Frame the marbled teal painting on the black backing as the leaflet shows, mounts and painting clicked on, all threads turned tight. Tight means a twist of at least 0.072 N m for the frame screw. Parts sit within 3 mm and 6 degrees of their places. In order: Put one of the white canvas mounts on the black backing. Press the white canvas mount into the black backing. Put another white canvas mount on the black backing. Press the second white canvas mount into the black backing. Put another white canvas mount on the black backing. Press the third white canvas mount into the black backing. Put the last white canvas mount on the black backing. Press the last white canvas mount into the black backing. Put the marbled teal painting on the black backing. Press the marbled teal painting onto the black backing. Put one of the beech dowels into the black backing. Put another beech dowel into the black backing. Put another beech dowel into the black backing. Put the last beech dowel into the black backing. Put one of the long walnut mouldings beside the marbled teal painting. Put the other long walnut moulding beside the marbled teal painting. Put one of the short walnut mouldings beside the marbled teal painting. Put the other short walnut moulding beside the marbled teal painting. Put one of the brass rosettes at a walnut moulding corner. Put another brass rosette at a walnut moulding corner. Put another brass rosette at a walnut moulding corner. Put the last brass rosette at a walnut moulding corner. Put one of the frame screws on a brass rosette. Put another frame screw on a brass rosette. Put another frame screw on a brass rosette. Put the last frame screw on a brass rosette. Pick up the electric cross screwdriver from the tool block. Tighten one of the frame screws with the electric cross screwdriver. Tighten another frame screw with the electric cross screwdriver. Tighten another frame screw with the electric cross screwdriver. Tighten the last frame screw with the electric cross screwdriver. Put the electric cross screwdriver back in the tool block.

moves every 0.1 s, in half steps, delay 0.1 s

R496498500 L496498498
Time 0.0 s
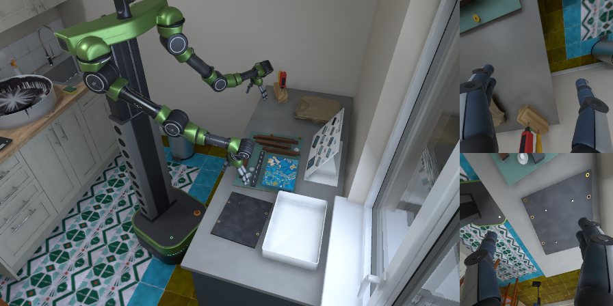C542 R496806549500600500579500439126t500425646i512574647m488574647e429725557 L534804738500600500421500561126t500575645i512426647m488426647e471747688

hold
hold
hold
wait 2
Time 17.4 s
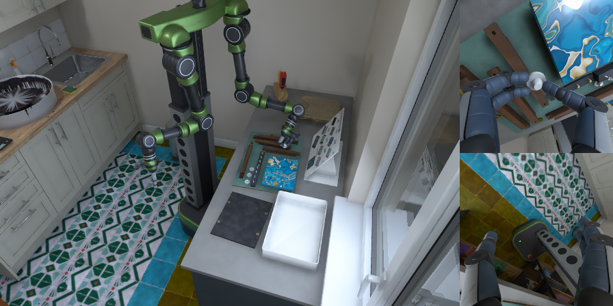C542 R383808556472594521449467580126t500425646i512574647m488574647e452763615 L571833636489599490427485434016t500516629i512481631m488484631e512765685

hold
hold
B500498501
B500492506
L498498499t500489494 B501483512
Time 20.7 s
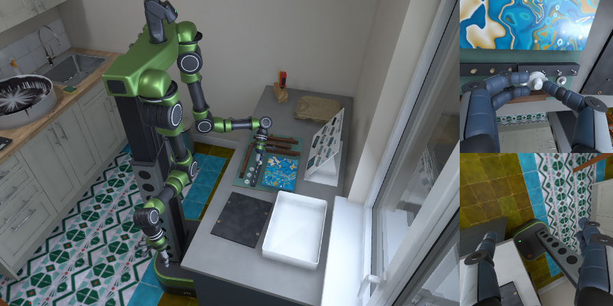C542 R407808438466594504416467544126t500425646i512574647m488574647e438763524 L531833600495599485470485406016t500516630i512482631m488484631e455765614

L471510378
L465512362
L463512357
L465512353498498499500
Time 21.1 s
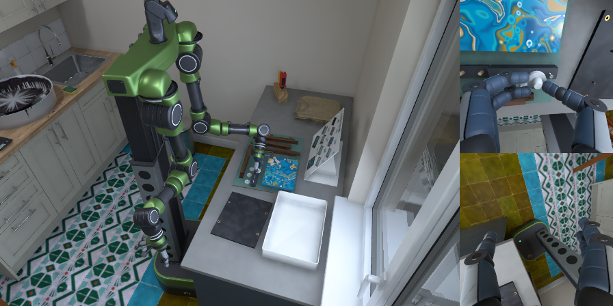C542 R407808438465594504416467544126t500425646i512574647m488574647e438763524 L527835580495599486470485406015t500516630i512482631m488485630e450765612

L465512353
L465514353498498499500
L464514355498498499500
L463514354
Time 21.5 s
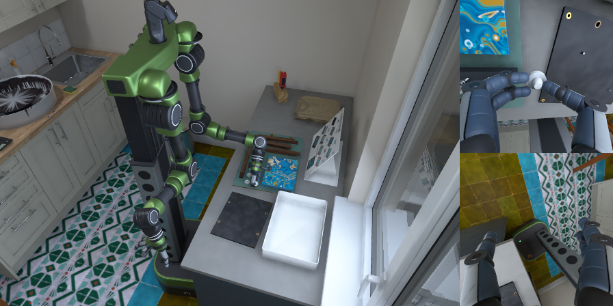C542 R407808438465594504416467544126t500425646i512574647m488574647e438763524 L522837557495599487471486405015t500516630i512482631m488485630e451765611

L465512353498498499500
L465512353
L465512353498498499500
L465512353
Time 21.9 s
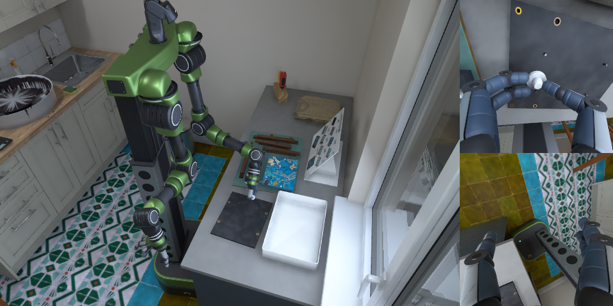C542 R407808438465594504416467544126t500425646i512574647m488574647e438763524 L517839538496599487472486405015t500516630i512482631m488485630e454765607

L465512353498498499500
L464512355
L465512358500498500500
L468510375
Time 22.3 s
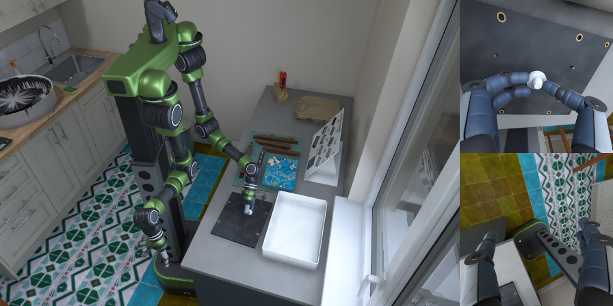C542 R407808438465594504416467544126t500425646i512574647m488574647e438763524 L511842512496599487472486405015t500516630i512482631m488485630e463762594

L475508398
L482506434497498501500
hold
L494500489t500490494i500508497m500507496
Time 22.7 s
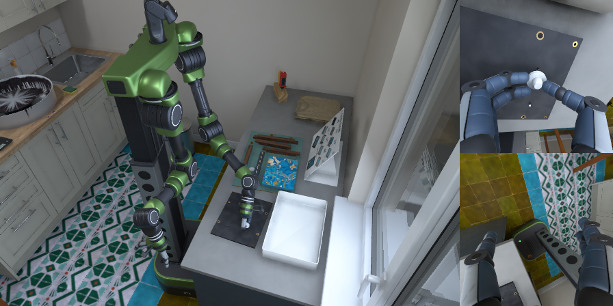C542 R408808437465594504416467544126t500425646i512574647m488574647e438763524 L507843496496599487473487405015t500516630i512482631m488485630e467759585

Lt500492496i500507498m500506497
hold
hold
hold
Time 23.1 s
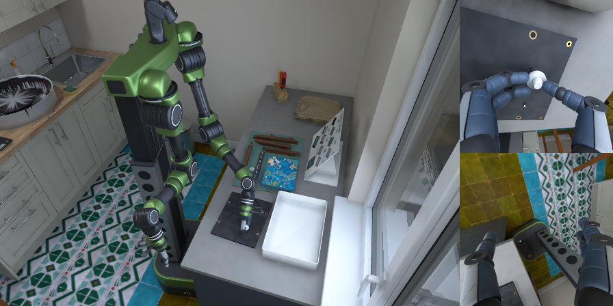C542 R407808438466594504416467544126t500425646i512574647m488574647e438763524 L507843496496599486474486405015t500516630i512482631m488485630e467759585

hold
L498498504
L499498506
hold
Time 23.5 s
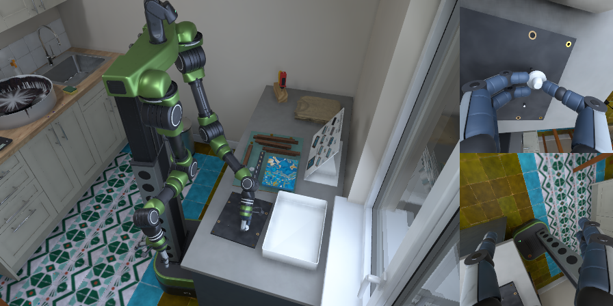C542 R407808438465594504416467544126t500425646i512574647m488574647e438763524 L507843496496599486474486405015t500516630i512482631m488485630e467759585

hold
L499498502
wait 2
L499512502503500499500
L498528504505500498500
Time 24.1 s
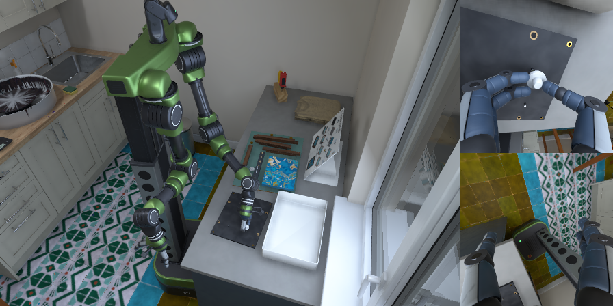C542 R407808438465594504416467544126t500425646i512574647m488574647e438763524 L507844496496599487474486405015t500516630i512482631m488485630e467759585

L500540504
L498544504
L498536504
L498526504
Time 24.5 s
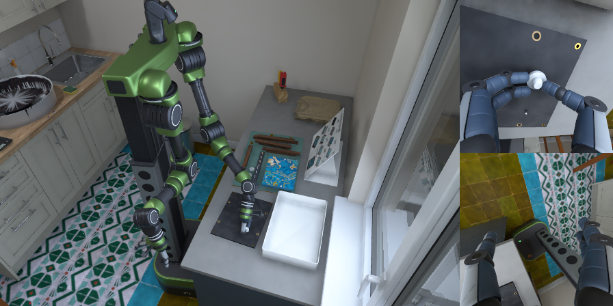C542 R408808438466594504416467544126t500425646i512574647m488574647e438763524 L508850496496599489474488404015t500516630i512482631m488485630e469757581

L498520504501500498500
L499516502
hold
hold
